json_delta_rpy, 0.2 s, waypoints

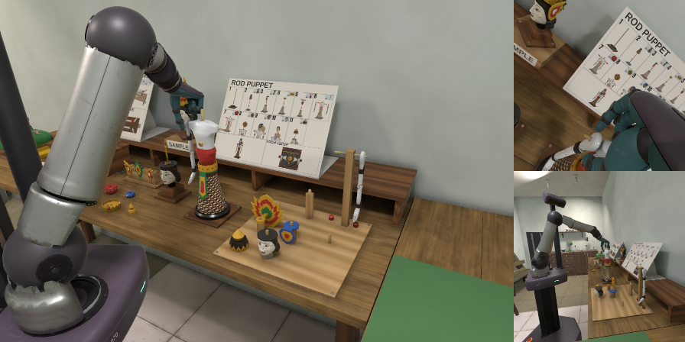R 136 575 289, 2 3 -100, 41 91 3, 20, tips 15 23 124, 15 71 125, 7 44 66, -10 42 58, -22 41 53. Base. Camera 446 -421 592, -10 90 -42, 99 9 -4

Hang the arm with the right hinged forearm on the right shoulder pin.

{"arm": {"position": {"x": -0.8, "y": -0.4, "z": 1.2}, "grip": 0.22, "thumb": {"thumb_x": 0.0, "thumb_y": -2.0, "thumb_z": 0.0}, "index": {"index_x": 0.0, "index_y": 2.0, "index_z": 0.0}, "middle": {"middle_x": 0.0, "middle_y": -0.5, "middle_z": 6.6}, "ring": {"ring_x": 0.0, "ring_y": -1.0, "ring_z": 4.0}, "little": {"little_x": 0.0, "little_y": -1.0, "little_z": 4.0}}}
